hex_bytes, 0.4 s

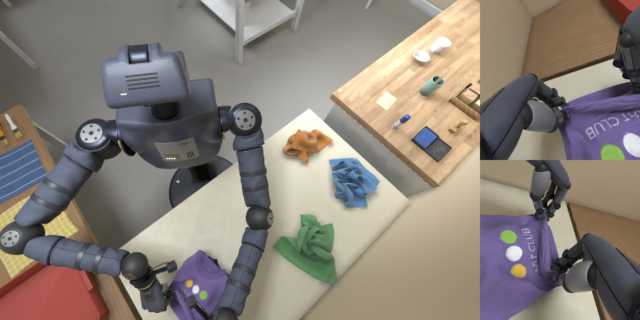R -227 923 -123, 17 98 3, 15 0 -99, 2, tips 12 40 124, 22 54 127, 3 58 127, -13 47 122, -28 49 109. L -128 924 -222, -14 99 10, 59 0 80, 0, tips 19 -41 124, 23 -56 127, 4 -52 124, -12 -47 122, -27 -49 110. Base. Camera 1839, 2 92 38, 100 -2 0

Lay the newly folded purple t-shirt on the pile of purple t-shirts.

7FD805812800800800FFF80080080080080080080080080080080080080080080080480080980D7F27EAFEA800800800800800800800800800800800800800800800800800800
